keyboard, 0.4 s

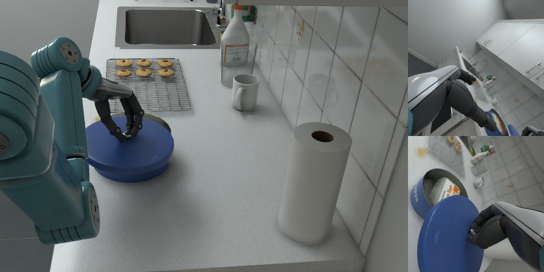R -137 534 867, 29 94 -17, 61 -5 79, 12, tips 16 33 124, 21 62 125, 5 60 125. L -632 475 908, 99 -3 11, 11 -3 -99, 96, tips 15 12 123, 21 -106 124, 4 -106 125. Camera 1612, 3 52 85, 100 -5 0

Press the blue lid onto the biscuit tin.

R> a6 f6 w82 x12
